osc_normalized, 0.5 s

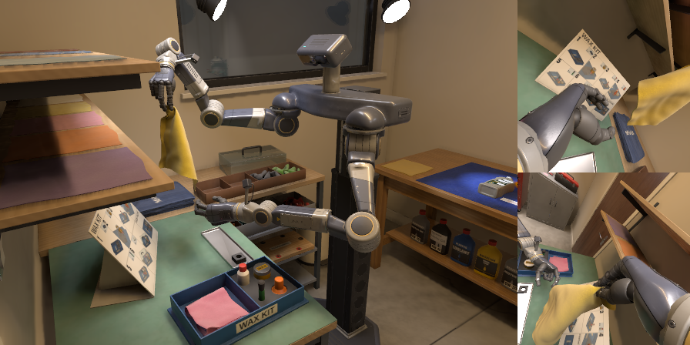R 561 -229 1356, 10 17 -98, 51 83 20, 0, tips 15 39 126, 25 50 126, 2 49 126, -10 43 56, -22 42 51. L 509 -85 1041, -5 -100 -7, -99 4 10, 44, tips 15 -17 124, 24 -76 126, 7 -76 125, -10 -40 66, -21 -39 60. Base. Camera 955 988 1576, -49 -80 -35, -85 53 -3

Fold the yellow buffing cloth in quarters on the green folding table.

[0.006, -0.105, 0.103, 0.039, -0.025, -0.002, 1.00, 0.000, 0.000, 0.000, 0.000, 0.000, 0.000, 0.000, 0.000, 0.000, 0.000, 0.000, 0.000, 0.000, 0.000, 0.000, 0.016, -0.274, 0.012, -0.412, -0.027, -0.116, 0.09, 0.000, 0.000, 0.000, 0.000, 0.000, 0.000, 0.000, 0.000, 0.000, 0.000, 0.000, 0.000, 0.000, 0.000, 0.000, 0.000, 0.000, 0.000]
